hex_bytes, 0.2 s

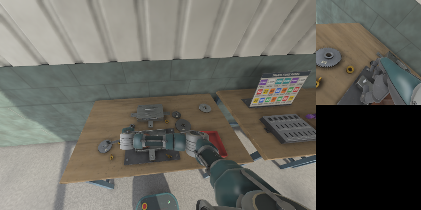R -206 675 314, -9 100 0, -29 -3 96, 28, tips 16 17 107, 16 77 108, 6 44 74, -10 40 66, -21 40 59. Base. Head -8 47. Camera 1569, 0 73 68, 100 0 0

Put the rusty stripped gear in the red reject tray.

5D87A07777FA81390CB4C8008008008008008008008008008008008007FB7F280A800800800800800
